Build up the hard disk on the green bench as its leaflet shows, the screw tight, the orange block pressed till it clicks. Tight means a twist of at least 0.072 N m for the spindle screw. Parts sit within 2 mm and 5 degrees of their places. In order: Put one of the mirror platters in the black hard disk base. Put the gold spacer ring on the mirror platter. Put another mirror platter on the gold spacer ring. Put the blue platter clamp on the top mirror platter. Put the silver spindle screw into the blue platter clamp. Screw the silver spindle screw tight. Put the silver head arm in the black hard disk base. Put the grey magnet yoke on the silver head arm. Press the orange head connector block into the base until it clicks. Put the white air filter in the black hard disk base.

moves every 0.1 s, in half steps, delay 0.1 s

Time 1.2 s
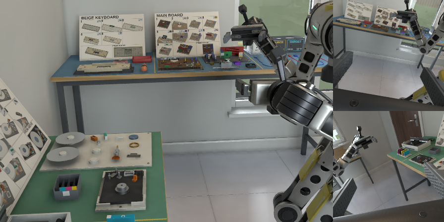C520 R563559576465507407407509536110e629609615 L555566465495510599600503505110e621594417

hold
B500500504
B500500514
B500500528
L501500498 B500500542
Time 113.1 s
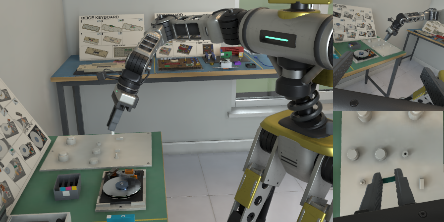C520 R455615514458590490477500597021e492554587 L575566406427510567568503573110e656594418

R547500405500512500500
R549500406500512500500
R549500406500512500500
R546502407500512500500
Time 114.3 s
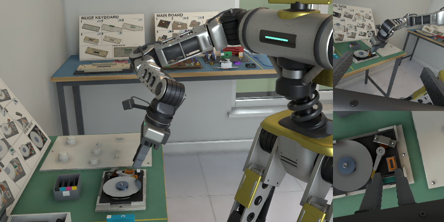C520 R476622473457590498495500600021e481569544 L575566406427510567568503573110e656594418

hold
R499506502
R499512502500502500500
R497514501
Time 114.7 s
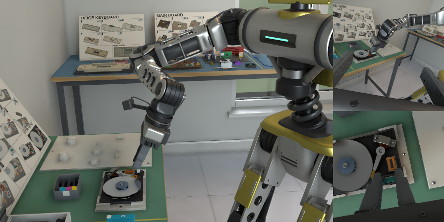C520 R476623473457590498495500600021e481569544 L575566406427510567568503573110e655594418

R498510499
R500510500
R500510500
R500506500
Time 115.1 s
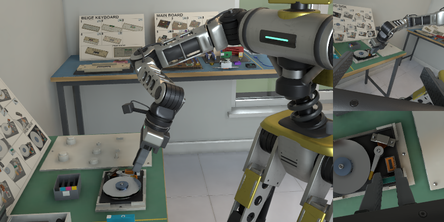C520 R476626473457590498496500600021e481570544 L575566406427510567568503573110e655594418

hold
hold
R500502500500500500510
R500502500500500500505
hold
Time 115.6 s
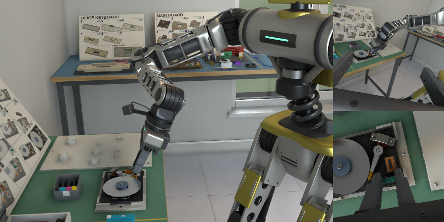C520 R476626473457590498496500600031e481571544 L575566406427510567568503573110e655594418

hold
hold
hold
hold
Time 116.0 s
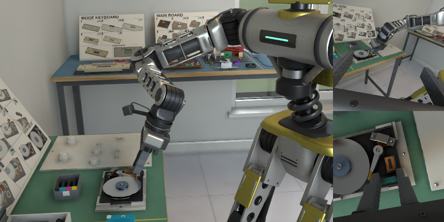C520 R476626473457590498496500600026e481571544 L575566406427510567568503573110e655594418

hold
R500488500
R500468500
R498450506
R494442515
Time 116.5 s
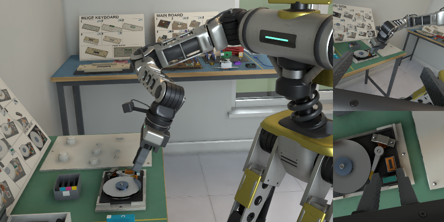C520 R476623473457590498496501600026e481569544 L575566406427510567568503573110e655594418

R486442533500500500528
R477446555
R472450571503500499540
R471454574503500499538
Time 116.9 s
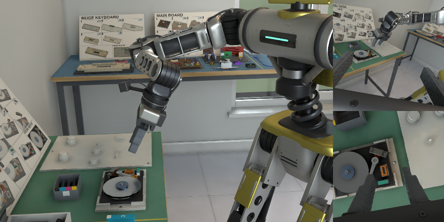C520 R472610482457590498496501600067e480561556 L575566406427510567568503573110e655594418

R474462565500500500540
R480470548500500500517
R487482529
R495494511
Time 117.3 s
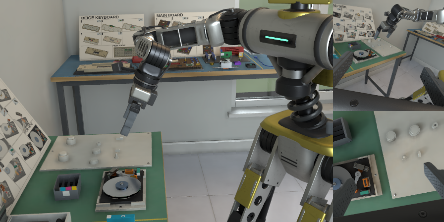C520 R467602494457590498496500600110e482557567 L575565406427510567568504573110e655594418

hold
R498500499
hold
hold
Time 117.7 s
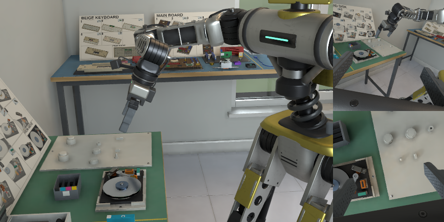C520 R467601496457590498496500600110e482557568 L575566406427510567568503573110e655594418

hold
hold
hold
hold
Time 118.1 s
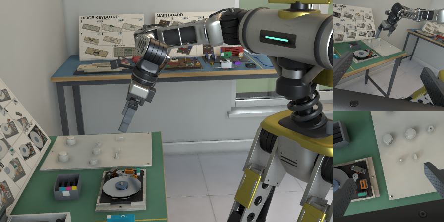C520 R466601496457590498496500600110e482557568 L575566406427510567568503573110e655594418

hold
hold
hold
hold
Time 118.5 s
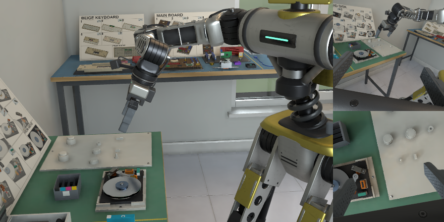C520 R466601496457590498496500600110e482557568 L575566406427510567568503573110e655594418

done
